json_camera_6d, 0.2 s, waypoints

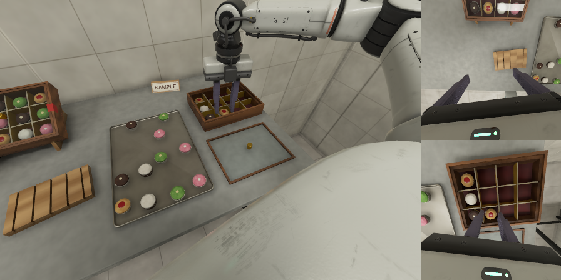R 47 -109 575, 0 65 76, 99 -12 10, 41. L -469 54 229, 0 65 76, 83 -42 36, 128. Head -33 49. Camera 410, 0 -65 -76
{"right": {"position": [0.047, -0.109, 0.575], "rotation": [-0.157, -0.748, 0.645, 0.988, -0.120, 0.102], "gripper": 0.041}, "left": {"position": [-0.469, 0.054, 0.229], "rotation": [-0.550, -0.632, 0.546, 0.835, -0.417, 0.360], "gripper": 0.128}, "head": [-0.583, 0.858]}

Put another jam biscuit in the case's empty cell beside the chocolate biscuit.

{"right": {"position": [0.047, -0.109, 0.575], "rotation": [-0.157, -0.747, 0.646, 0.988, -0.119, 0.102], "gripper": 0.039}, "left": {"position": [-0.470, 0.054, 0.229], "rotation": [-0.549, -0.632, 0.547, 0.836, -0.416, 0.359], "gripper": 0.128}, "head": [-0.582, 0.858]}
